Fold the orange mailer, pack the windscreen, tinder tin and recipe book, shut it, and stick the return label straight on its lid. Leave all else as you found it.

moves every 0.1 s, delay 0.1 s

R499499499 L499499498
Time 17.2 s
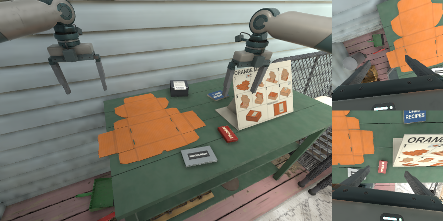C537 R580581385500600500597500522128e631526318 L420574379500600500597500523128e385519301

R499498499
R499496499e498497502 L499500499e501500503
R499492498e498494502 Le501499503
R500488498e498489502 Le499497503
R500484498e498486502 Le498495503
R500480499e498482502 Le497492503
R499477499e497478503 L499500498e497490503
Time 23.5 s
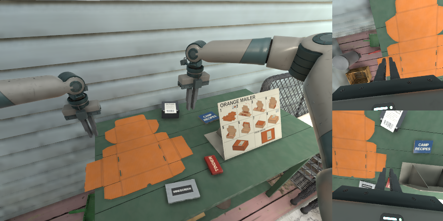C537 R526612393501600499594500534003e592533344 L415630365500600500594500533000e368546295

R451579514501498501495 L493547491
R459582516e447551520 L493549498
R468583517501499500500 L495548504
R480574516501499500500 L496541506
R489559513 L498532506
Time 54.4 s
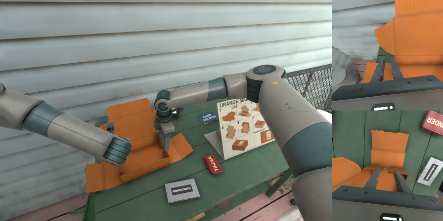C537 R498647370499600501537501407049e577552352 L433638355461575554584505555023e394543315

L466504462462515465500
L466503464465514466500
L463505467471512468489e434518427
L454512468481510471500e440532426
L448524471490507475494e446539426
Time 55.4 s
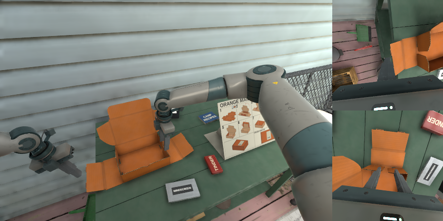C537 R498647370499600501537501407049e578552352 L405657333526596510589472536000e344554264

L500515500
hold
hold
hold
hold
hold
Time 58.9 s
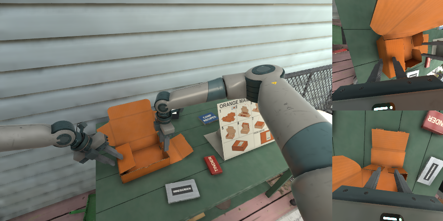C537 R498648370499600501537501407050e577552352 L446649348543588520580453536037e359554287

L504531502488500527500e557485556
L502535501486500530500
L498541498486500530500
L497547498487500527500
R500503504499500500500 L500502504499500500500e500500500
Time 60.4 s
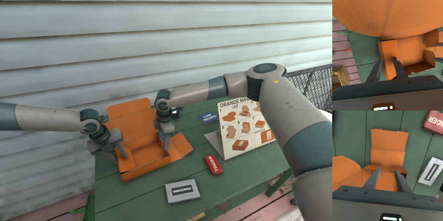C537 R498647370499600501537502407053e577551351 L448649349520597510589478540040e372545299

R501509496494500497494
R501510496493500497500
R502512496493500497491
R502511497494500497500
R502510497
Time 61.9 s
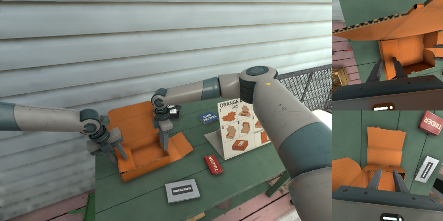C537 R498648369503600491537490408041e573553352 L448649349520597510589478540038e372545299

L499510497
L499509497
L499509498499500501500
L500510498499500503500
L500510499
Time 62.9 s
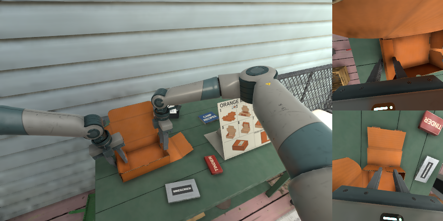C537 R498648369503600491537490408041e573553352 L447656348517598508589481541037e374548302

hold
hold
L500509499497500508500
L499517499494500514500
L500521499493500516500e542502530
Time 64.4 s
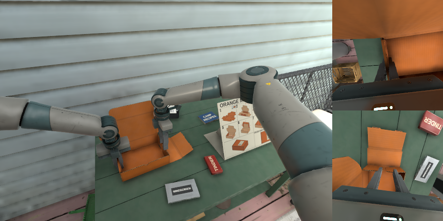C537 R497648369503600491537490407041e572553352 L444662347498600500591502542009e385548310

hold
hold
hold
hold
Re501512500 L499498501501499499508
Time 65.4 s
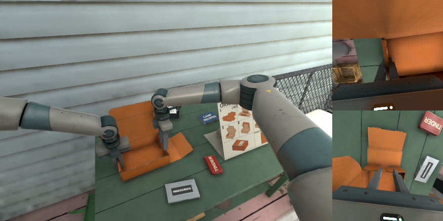C537 R497648369503600491537490408041e575563351 L444662347498600500591501542010e385549309

Re505552493
Re502552492
Re499552491
Re497550490
Re495551488
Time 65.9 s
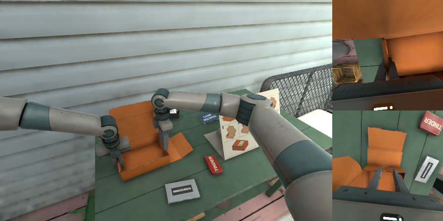C537 R498648369503600491537490408041e576580349 L444662347498600500591502542010e385548309

Re492550487
R501500498e491543488
R501487498e492526493
R494474490500506506500
R482463477500515517500
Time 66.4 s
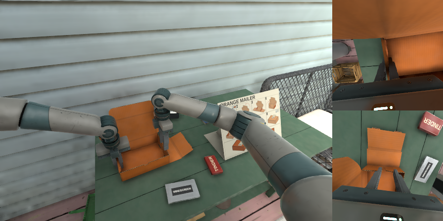C537 R498646368503599490536490407043e575593345 L444662347499600500591501542010e385548308

R475464468501521524500
R476475467500522525500 L501498498501500500500
R478486471500520522500
R480492475499518520500
R479495476499517519500e515537478
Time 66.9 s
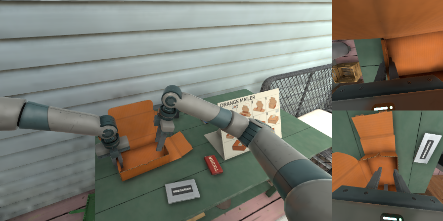C537 R489637357473596495513498401043e584601340 L444662347498600500591501542009e384548309

R479494476499516519500e497562466
R478495477500516519500e474586452
R478496478500516518500e456596441
R479498480500516517500e447591436
R479498480499517517500e445579434
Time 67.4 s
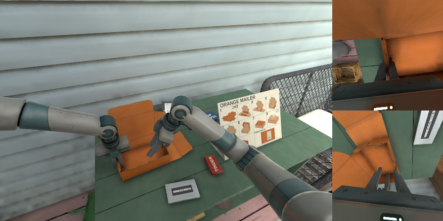C537 R481635349450586502493498400043e577628324 L444662347498600500591501542009e384548309

R475499480500517517497e443568433
R461502478500518519500e435562427
R444505476500519520497e427555419
R431507475500520521500e424548412
R428508476500519520497e424538407
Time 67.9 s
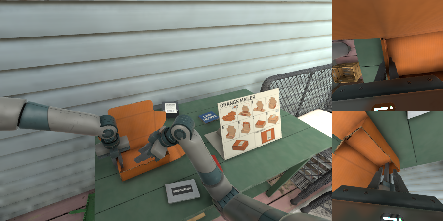C537 R465636341432572515471493404037e553652296 L444662347498600500591501542009e384548309

R440513483501515515500e435526416
R457518491501510510497e449516432
R475521498e471509454
R488523500500502502497e488506470
R496521500e495504478
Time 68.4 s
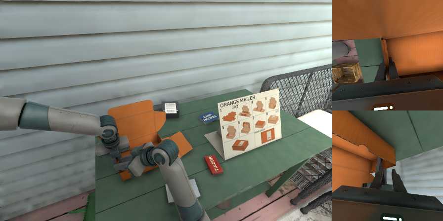C537 R449642338425562525460488409028e536659272 L444662347499600500591501542009e385548309

R499519499500500500497e497504481
R500516499
R501515499501501499497
R502515500
R503514501500500498500
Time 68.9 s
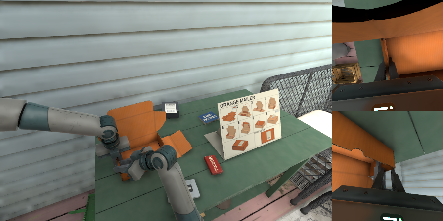C537 R448646338424560525460488409025e535660267 L444662348499600501591500542009e385549309

hold
hold
hold
R504512500500500496490 L500498499500500501490
R504506500500500496490
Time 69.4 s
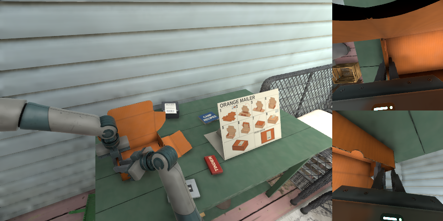C537 R448646338423559525460487409024e535661267 L444663348499600501590501543009e384549309

R504499500500500496490e505498513 L501498499
R503493500500499497490e504497518
R503488500500499497490e502496520
R502487500 L500498498500502501500
R502491499500499499483 L500498498
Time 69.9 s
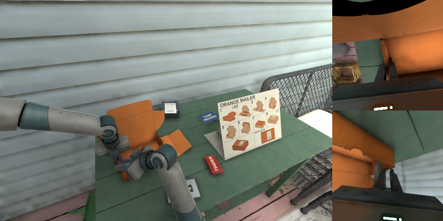C537 R448644338425561525459487410014e535660270 L444662347499600500590501543009e385548309

R501494499
hold
hold
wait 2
R500499500 L501499499500500499500
R500499501 L502499498
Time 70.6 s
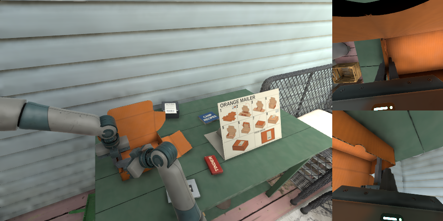C537 R448642338425561525460488409000e535659271 L444662347499600500591501542009e384548309

L502499498500501499500
hold
L502499499
hold
hold
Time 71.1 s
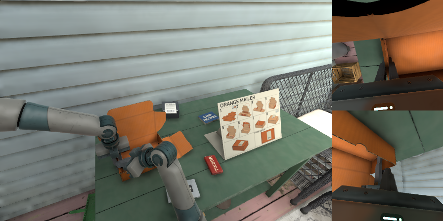C537 R448642338425561525460488409000e535659271 L445662347500600500591500542009e384549309

hold
L501499499
L501498498
hold
hold
R501500500
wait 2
R501504500 L501498499500500500509
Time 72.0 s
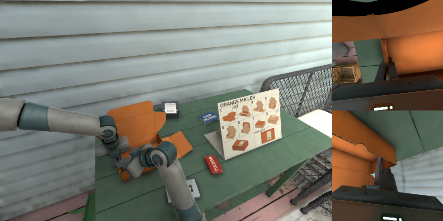C537 R448642338425561525460488409000e535659271 L445662347500600500591500542009e384549309

R501508499
R501513499e502503490
R502517499e500503486
R502520499e500503486
R502523498
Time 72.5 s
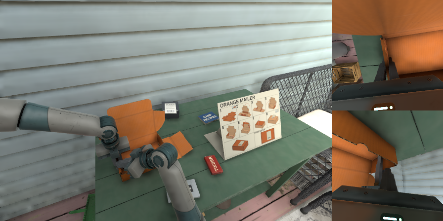C537 R448644339424559526460488409000e535660269 L444663347500600500591500542009e384549309

R501522498
R501522497
hold
hold
hold
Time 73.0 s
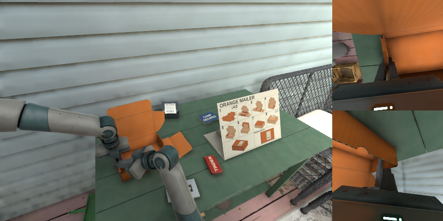C537 R448644340422557527460488409000e535661267 L444663347500600500591500542009e384549309

hold
hold
hold
hold
hold
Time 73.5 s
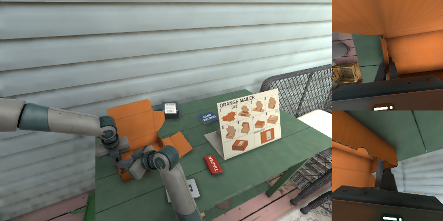C537 R448644340422557527460488409000e535661267 L444662347500600500591500542009e384549309

hold
R500513497 L501498500500500500490
R500506497e503498513
R500500497e502497517
R500495497498499496500
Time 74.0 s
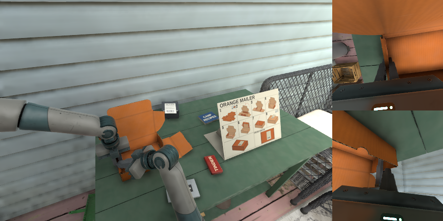C537 R448644339424559526459488409000e536660269 L444662347500600500591500542009e384549309

R500494497
hold
R500495497
L500499499
hold
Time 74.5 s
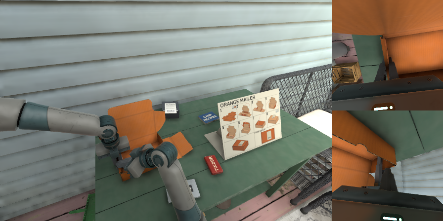C537 R448643338425561525460488409000e535659271 L445662347500600500591500542009e384549309

hold
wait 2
R501504500 L501499499500500500507
R501508500
R501513500
R501515499e499503487 L501499499
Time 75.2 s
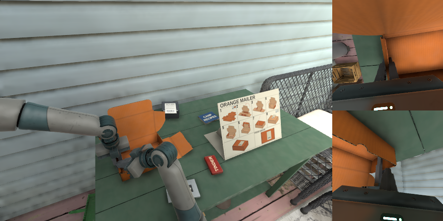C537 R448644339425561525460488409000e536660270 L444662347500600500591500542009e384549309

R501516499e498503486
R500519499e498503487
R500520499
hold
hold
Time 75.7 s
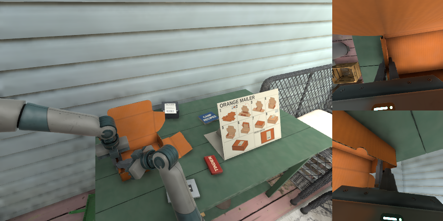C537 R448645339423558526460488409000e535660268 L444662347500600500591500542010e384549309

hold
R505503497499498495500 L501498499500500500490
R510488495501495494500
R520478495509483489500
R529472495520469485500e534485569
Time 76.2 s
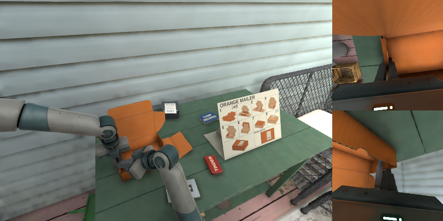C537 R449644338424560524462489408000e536660270 L445662347500600500591500542009e384549309

R533475498528458483500e549478583
R535484501532452481500e555473583 L501499499
R536492504534450480500e561465582 L496499497
R536495507534448480500e569454584 L488499494
R539497511533447481500e576441586 L479499489
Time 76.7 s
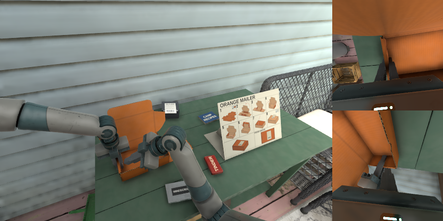C537 R459637338429569510508523403000e550653293 L444662347500600500591500542009e383549308

R543498518531446481500e569436579 L473499486
R550499529528445481500e562430572 L470499484e472505480
R556499540525444481500e555424564 L469498484e469511477
R562500549523444481500e548424555 L472498486e472512478
R566501555521445481500e546422547 L478499489
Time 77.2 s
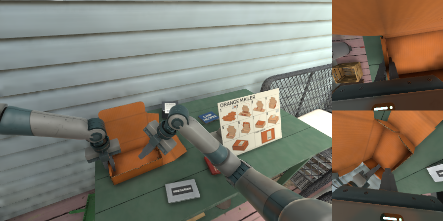C537 R477637347448586496577545455000e579625327 L434662341500600500591500542009e372550300

R570507558518451485500e544434532 L486499493
R573512559514457489500
R576518559510464492500 L498499498
R575523557508468494500
R566534550507473495500
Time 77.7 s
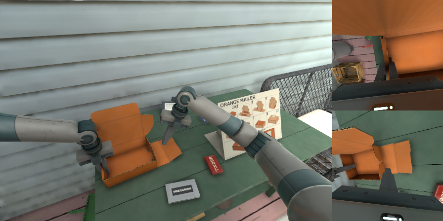C537 R503641369468594490593533516000e594605334 L429662339500600500591500542009e369550297

R554546541506477496500
R535551526504485497500
R519548514503491498500
R507534505
hold
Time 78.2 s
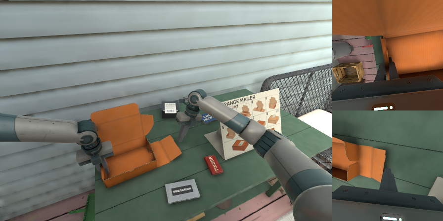C537 R519655382474596487587528539000e598606333 L429662339500600500591500542009e369550297

R500508499
hold
hold
hold
hold
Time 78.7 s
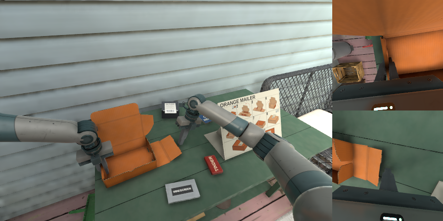C537 R520661382475596488587527541000e598608332 L429662339500600500591500542009e369550297

hold
R499499499
L499499499
hold
R499498499
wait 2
R491497494499500503500
R483496490497501507500
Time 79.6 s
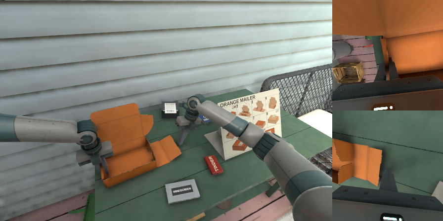C537 R519660382475596488587528541000e597608332 L429662339500600500591500542009e369550297

R477496487494501512500
R475496487492500517500
R474497486492500517500
R470498485493500515500
R470499485
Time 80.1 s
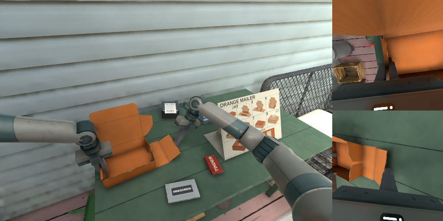C537 R512659379460590481581544538000e597611330 L428662339500600500591500542009e369550297

R477495489498500505500
R481484491
R483473491
R480465489
R475462488500500500514
